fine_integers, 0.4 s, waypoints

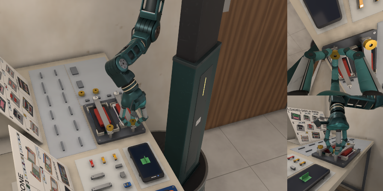R -60 373 66, 0 0 -100, 99 12 0, 20, tips 0 -18 152, 15 9 152, -17 10 152. Base. Camera -661 1200 1030, 43 -64 -63, -82 -58 3
-6043,37350,6592,20827,23491,8,2041,0,-1836,15207,1546,892,15215,-1671,965,15212,0,0,0

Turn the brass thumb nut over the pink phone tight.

-5988,37259,6453,21186,23179,9,474,0,670,13804,-1493,-930,13003,1335,-739,13005,-8,0,1
